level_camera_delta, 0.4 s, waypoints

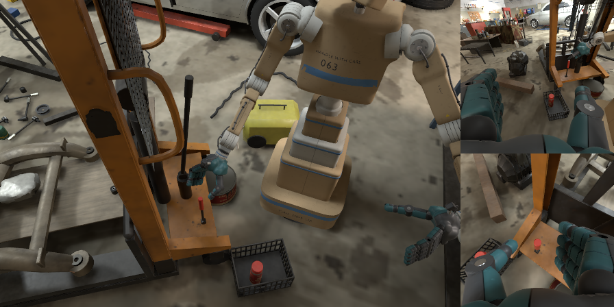R -129 1344 859, -47 74 -49, -72 0 69, 84, tips 0 -56 180, 43 54 184, 14 54 184, -14 54 184, -43 54 184. L 599 1083 514, -95 30 -6, -4 7 100, 156, tips 0 97 180, 43 -93 183, 14 -93 183, -14 -93 183, -43 -93 183. Camera 1911, 0 78 62, 100 0 0

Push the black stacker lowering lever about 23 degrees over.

R501511500500500500501t500499500i500500500m500500500r500500500l500500500 L500510500
